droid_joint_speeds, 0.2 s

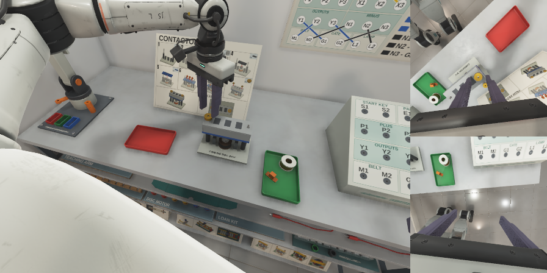R joints 121 64 -100 123 -69 98 -121, 350 -267 255, 0 0 -100, 0 -100 0, 128. L joints 103 42 -102 88 -81 86 -153, 517 238 169, 1 0 -100, 31 95 0, 43. Torso joints 347. Base. Head 29 49. Camera 138 38 532, 57 32 -76, 49 -87 0

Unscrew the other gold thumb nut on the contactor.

[0.00, 0.00, 0.00, 0.00, 0.00, 0.00, 0.00, 0.00, -0.02, 0.01, 0.00, 0.02, -0.01, -0.02, -0.04, 0.66, 0.000, 0.000, 0.000, 0.00, 0.00, 0.00]
